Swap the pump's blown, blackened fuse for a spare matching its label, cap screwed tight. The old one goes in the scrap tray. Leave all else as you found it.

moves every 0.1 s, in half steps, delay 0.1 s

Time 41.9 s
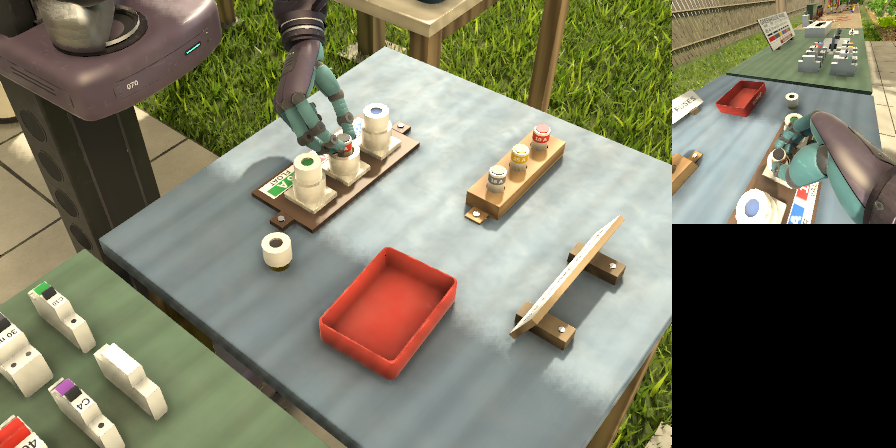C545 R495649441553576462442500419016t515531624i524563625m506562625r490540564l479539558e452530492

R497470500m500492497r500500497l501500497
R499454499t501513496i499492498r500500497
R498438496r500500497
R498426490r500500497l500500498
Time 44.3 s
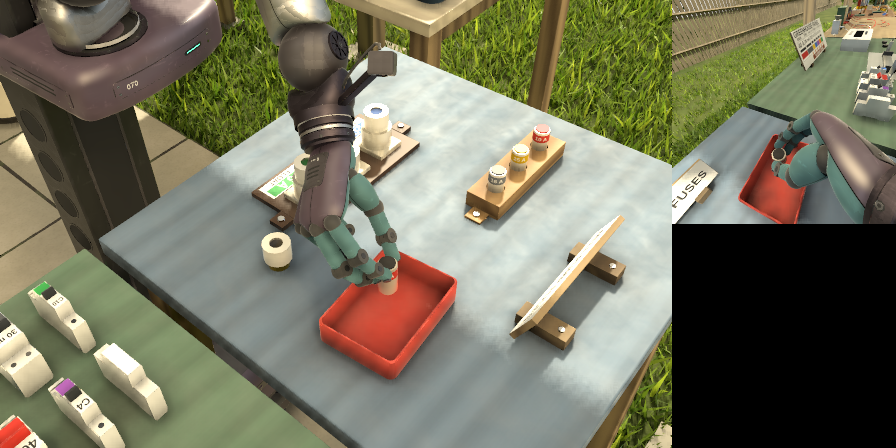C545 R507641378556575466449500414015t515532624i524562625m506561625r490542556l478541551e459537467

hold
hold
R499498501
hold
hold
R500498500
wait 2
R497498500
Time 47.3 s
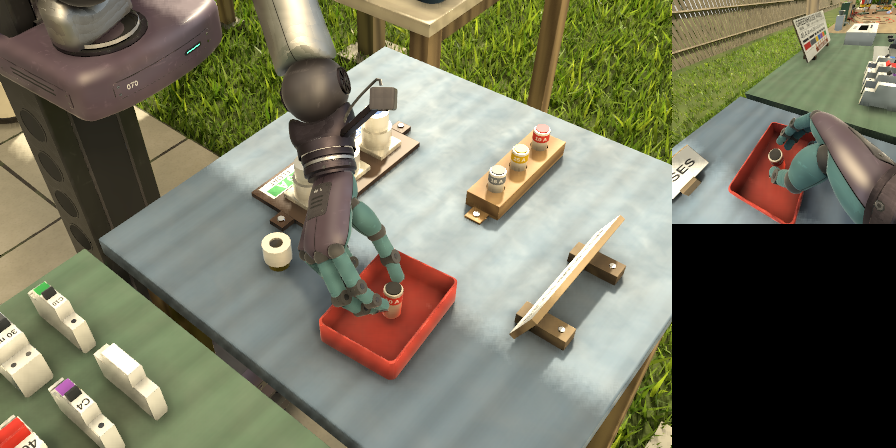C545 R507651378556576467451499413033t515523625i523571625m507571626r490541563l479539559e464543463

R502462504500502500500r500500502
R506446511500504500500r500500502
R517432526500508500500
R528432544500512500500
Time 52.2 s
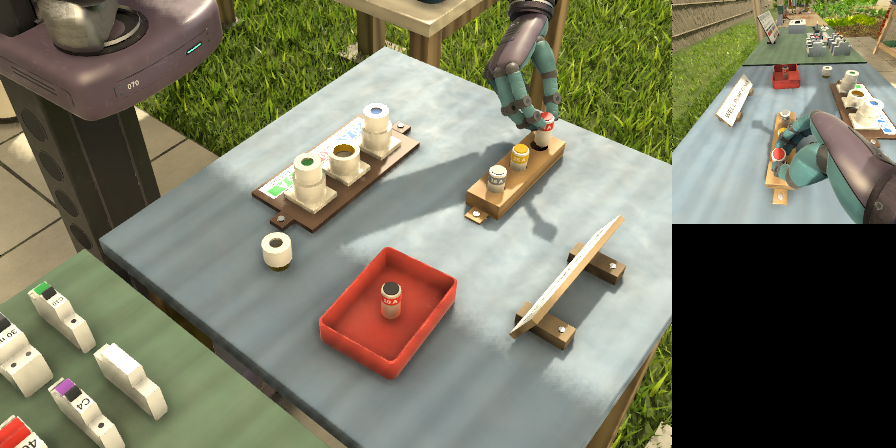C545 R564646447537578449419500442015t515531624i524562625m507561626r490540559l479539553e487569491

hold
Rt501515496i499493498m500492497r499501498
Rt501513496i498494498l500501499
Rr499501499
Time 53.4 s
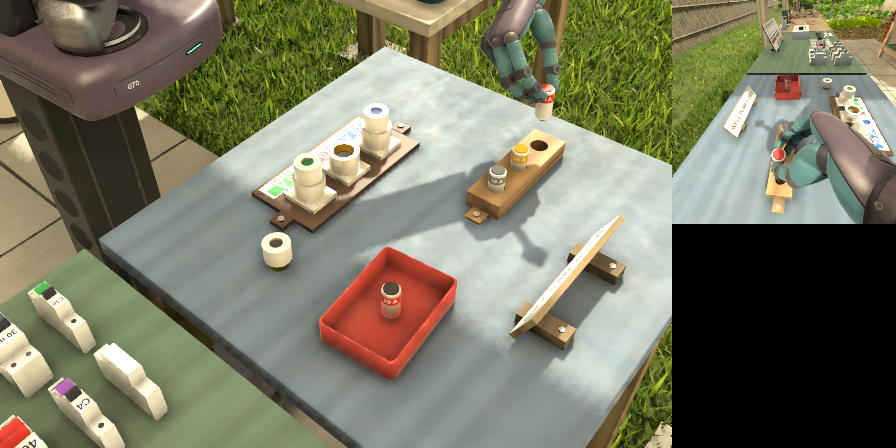C545 R561634446539578451421500438015t515531625i524562625m506560626r490543556l478542551e481558492

R379482487501488501500
R363494487501486501500t501512496i499494498m500494497
R358498487501486501500t501514496m500493497
R356502486501486501500
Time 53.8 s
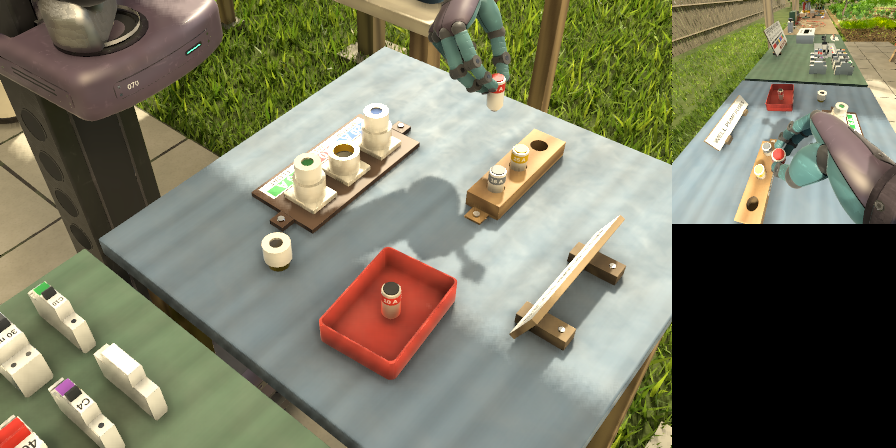C545 R542629445542578455427501432015t515531625i524562625m506560626r490543556l478542551e466541491

R358502487500486503500t501513496
R358502487502486504500e405442500
R361502487502486504500
R373510488501488501500
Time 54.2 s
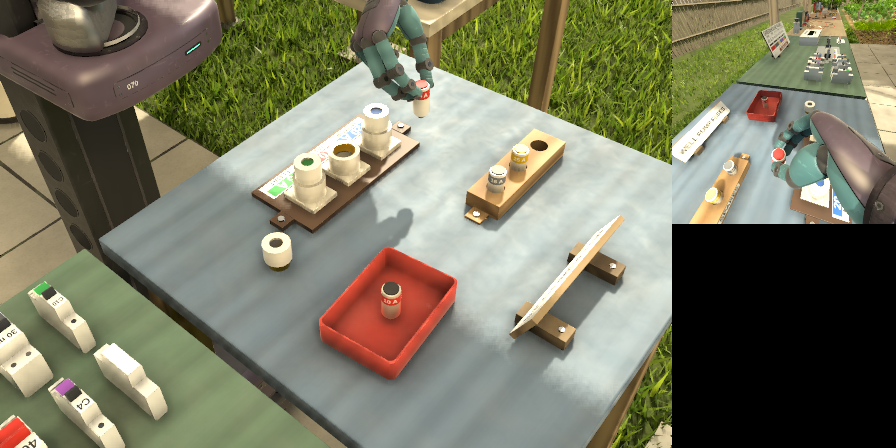C545 R515630443546579460434500425015t515531624i524562625m506560626r490543556l478542551e445526490

R392520491501488501500
R422534494501490501500
R450542495500492503500
R473542497
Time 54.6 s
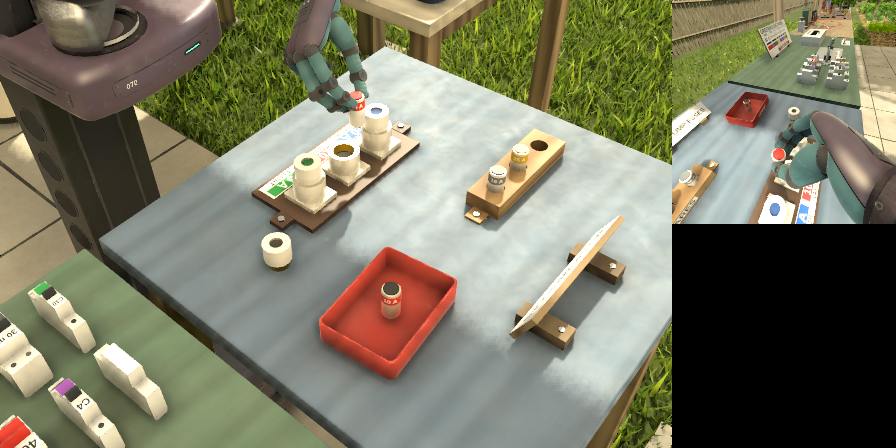C545 R497634441549580464440500420015t515531624i524562625m506560626r490543556l478542551e438523490

R489534498500496500500
R496518499500498500500
hold
hold
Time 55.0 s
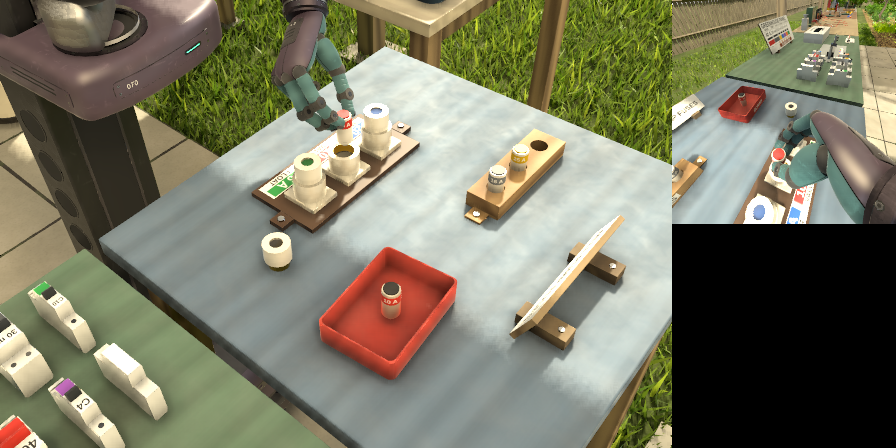C545 R495639441549580465441500419015t515531624i524562625m506560626r490543556l478542551e441524490

R497500500
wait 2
R497502500
R499508499
R499518499
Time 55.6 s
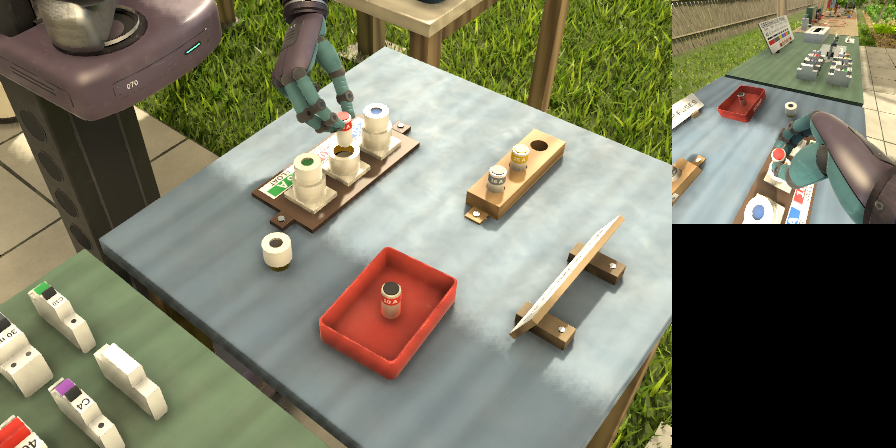C545 R495640441549580465441500419015t515531624i524562625m506560626r490543556l478542551e442524490

R497526497
R496530499
R496528499
R497522500
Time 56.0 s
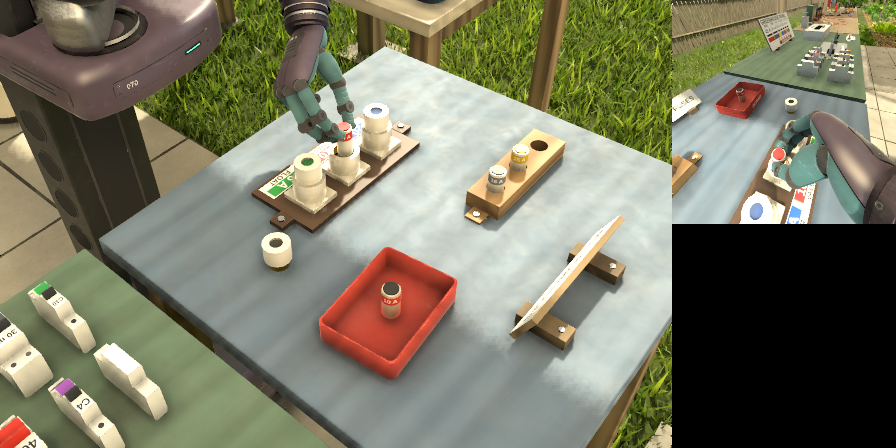C545 R495644441549580465441500419015t515531624i524562625m506560626r490543556l478542551e446526491

R497516500
hold
hold
hold
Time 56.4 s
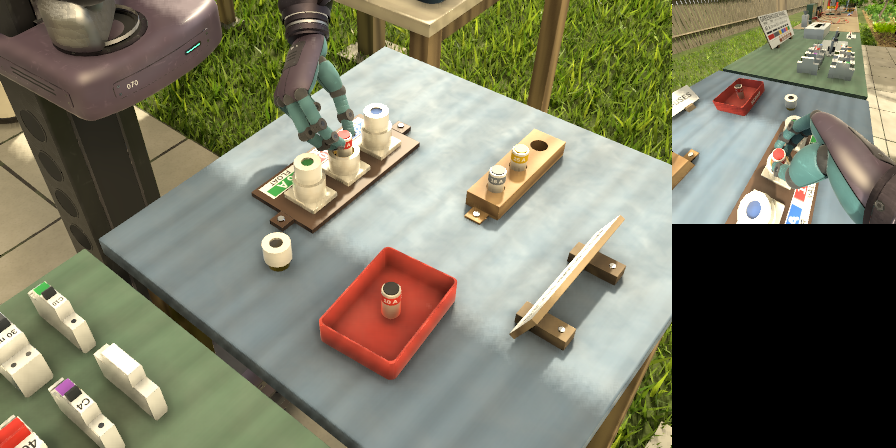C545 R495647441549580465441500419015t515531624i524562625m506560626r490543556l478542551e449528491

hold
R497502500
R497504500
R497506500
R499506499t500510497i499495498m500495498
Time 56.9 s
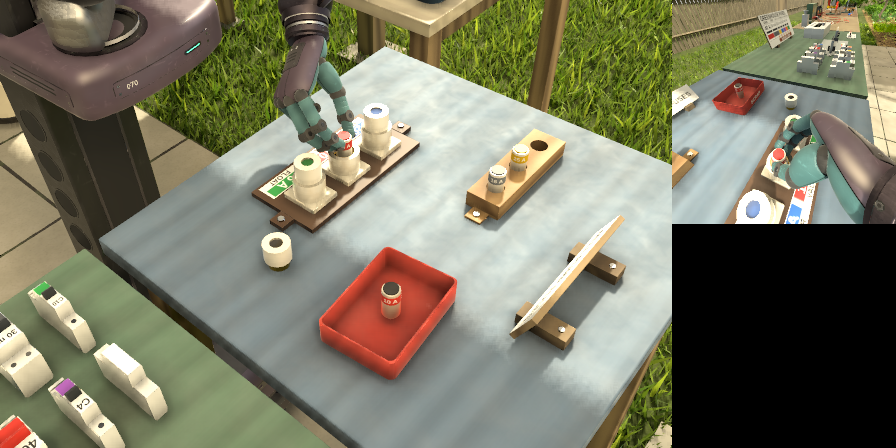C545 R495648441549580465441500419015t515531624i524562625m506560626r490543556l478542551e450529491

R499504499500498500500t500503499i500498499m500498499
Rt500499500i500501500m500501500
Rt500497500i500504500m500503500
Rt500495500i500506500m500505500
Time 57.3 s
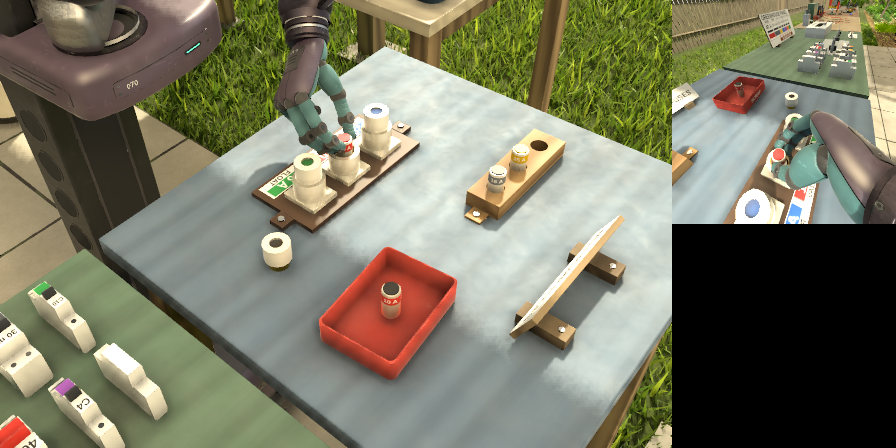C545 R495649441549580465442500419019t515529624i524563625m507562626r490543556l478542551e451529491

Rt500492500i500509500m500511500r500498503l501498502
Rt500495500i500506501m500512500l500499503
Rm499511500r500498507l501498506
Rr500500504l500499503
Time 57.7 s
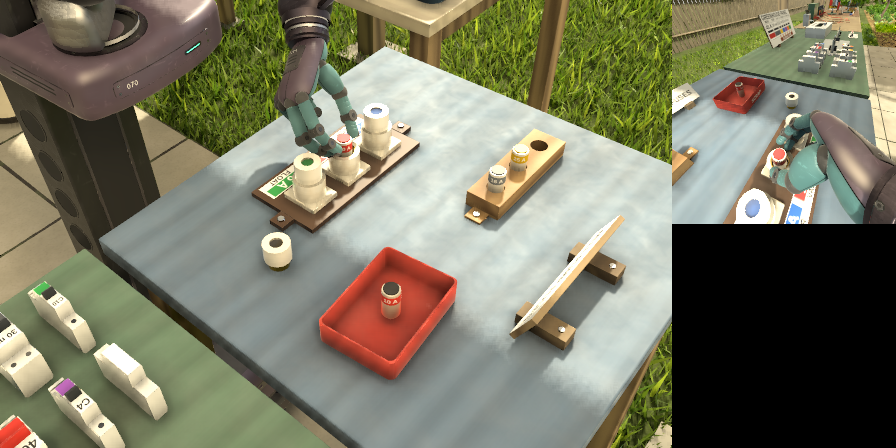C545 R495649441549580465442500419035t515523624i524571626m506574625r490541560l478541554e451529491

Rm500499500r500499503l501498503
R497496500m500496500r500500502l501499503
R497488500
R497474500500496503500r500500502l500500502
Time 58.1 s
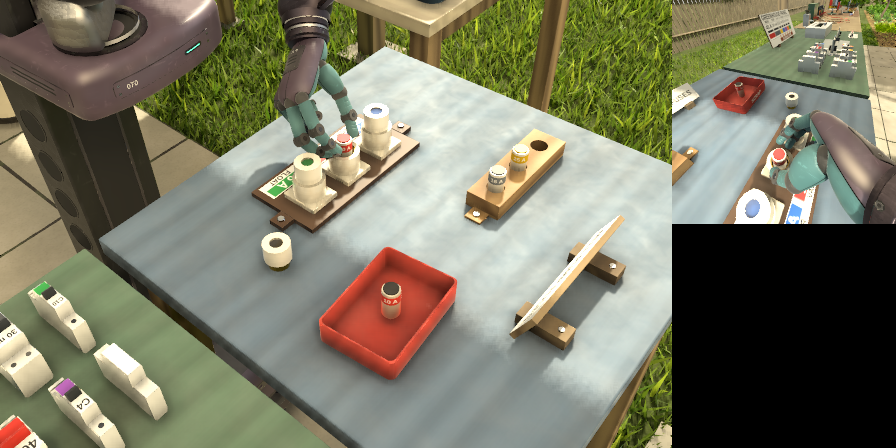C545 R495648441549580465442500419034t515522624i524571626m506572625r490541563l479539558e450529491

R497460500499492507500r500500502l500500501
R497450494499486516500t500492500i500508499m500508500l500500501
R494448486500478524500
R486456468500472530500i500507500
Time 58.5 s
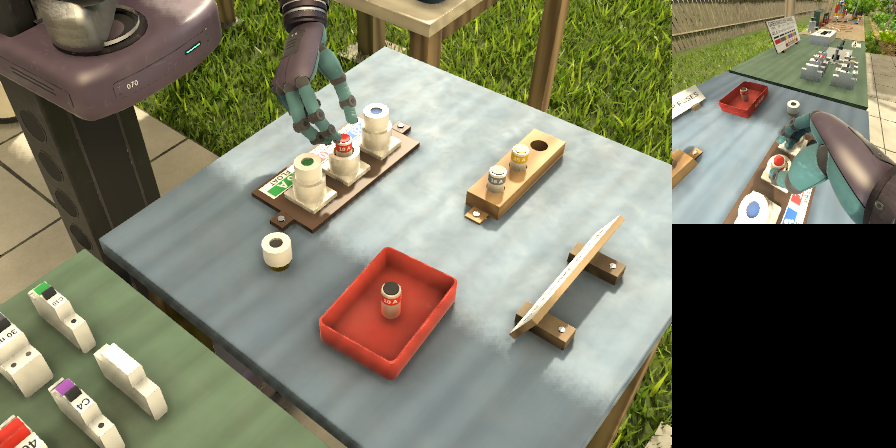C545 R495641440545584468449495414044t515517624i524577625m506577625r490541565l479539559e441524489

R476468446500470533500
R465480422500468533500
R456492403501466531500
R450498392503466530500
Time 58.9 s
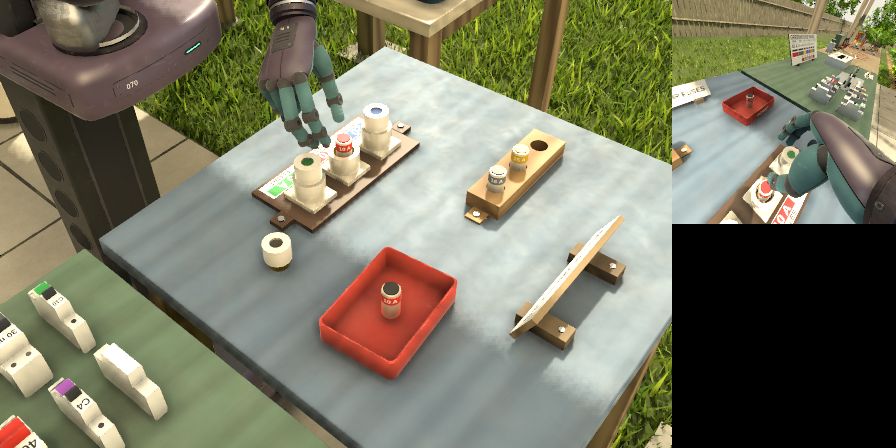C545 R490637429532592477468487406050t515515624i524580626m506579625r490541565l479539559e433521485

R446500386506466529500
R447502389507466528500
R451502393507464528500
R457510407508464527500
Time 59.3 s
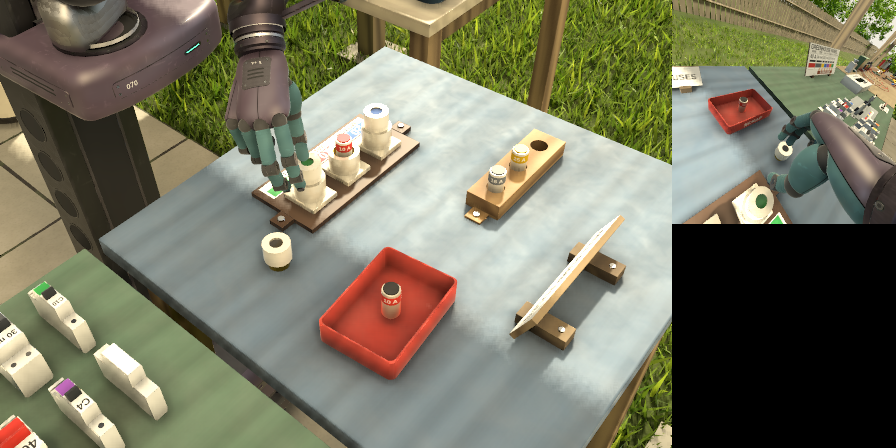C545 R480638410520597486491488401050t515515624i524580626m506579625r490541565l479539559e431521479

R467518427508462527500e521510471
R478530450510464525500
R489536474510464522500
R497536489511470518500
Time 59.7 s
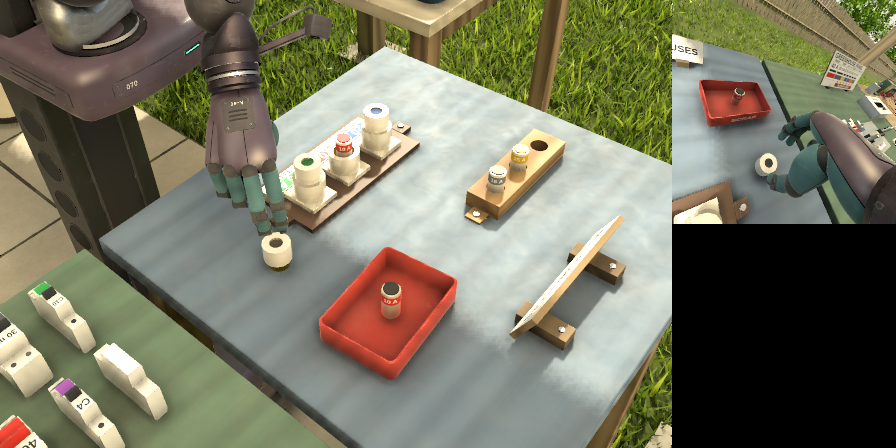C545 R476642400506600496515495401050t515515624i524580626m506579625r490541565l479539560e435523474

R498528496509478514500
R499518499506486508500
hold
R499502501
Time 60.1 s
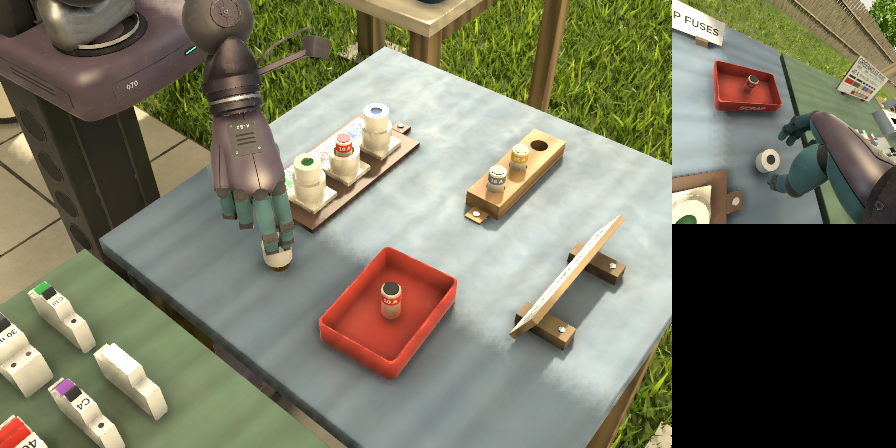C545 R475647399500600500525500403050t515515624i524580626m506579625r490541565l479539560e436524469

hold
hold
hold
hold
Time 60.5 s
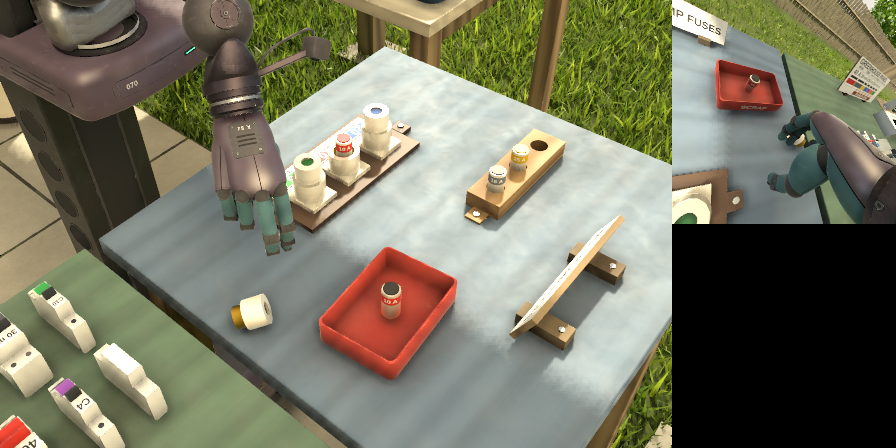C545 R475647399500600500525500403050t515515624i524580626m506579625r490541565l479539560e436524469

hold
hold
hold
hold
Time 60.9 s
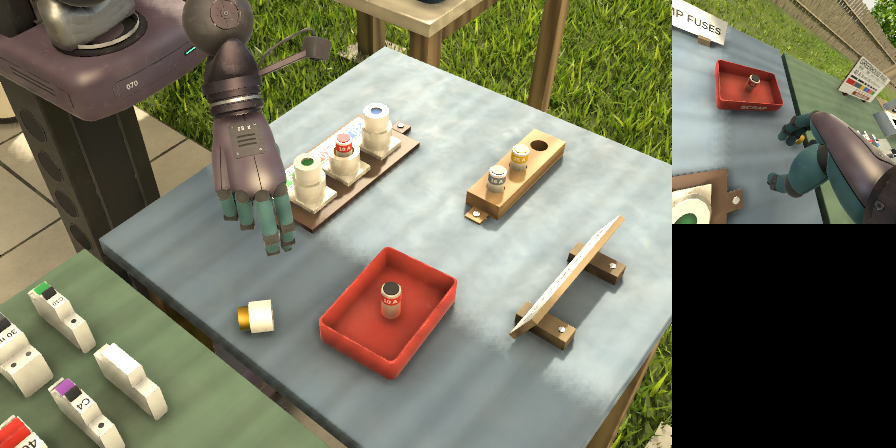C545 R475647399500600500525500403050t515515624i524580626m506579625r490541565l479539560e436524469

R499492499499500504500t500499500i500501500m500501500
R500482497496502510500
R505474488495504520500
R509470481497508530500
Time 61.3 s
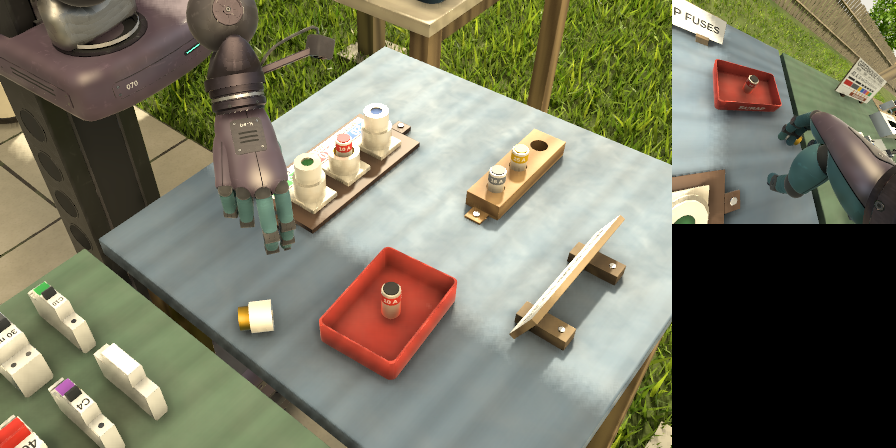C545 R476644398495600499524500403051t515514624i524580626m506580625r490541565l479539560e434524468

R515478468496510537500
R519488458496510540500
R524498449495508541500
R527504443494508543500
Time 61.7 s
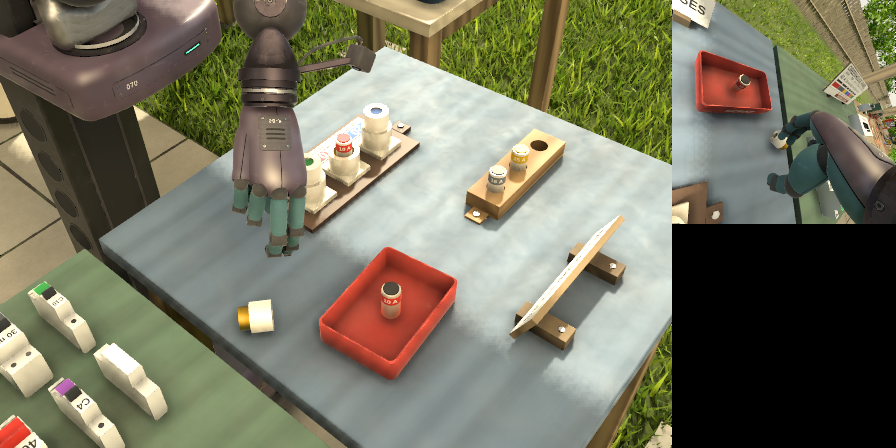C545 R478641393475597498519503402051t515514624i524580626m506580625r490541565l479539560e437526465

R526508442492508541500
R523512442491508540500
R516516450489508539500
R508522456490508537500
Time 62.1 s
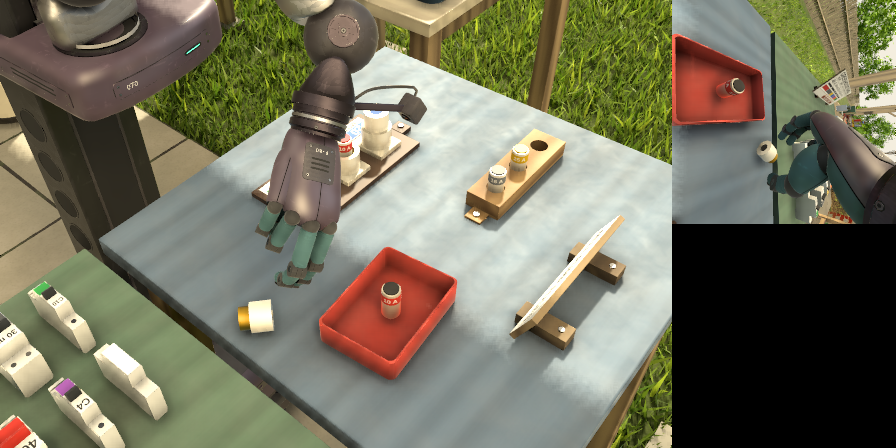C545 R481643382451587496513503401051t515514624i524580626m506580625r490541565l479539560e450535457

R500528467492506530500
R495530476494504524500e550552486
R491526486497502516500
R493518493496502510500
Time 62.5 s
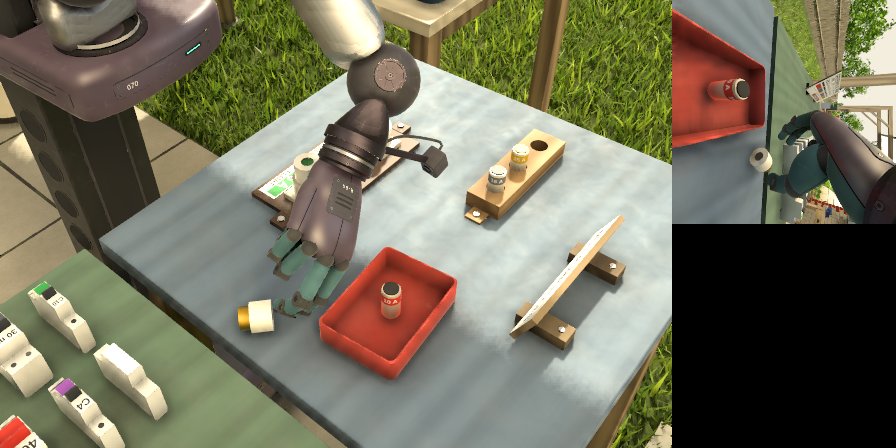C545 R481647377436576495509501400051t515514624i524580626m506580625r490541565l479539559e460545452

R493510499
R494504500499500501500
hold
hold
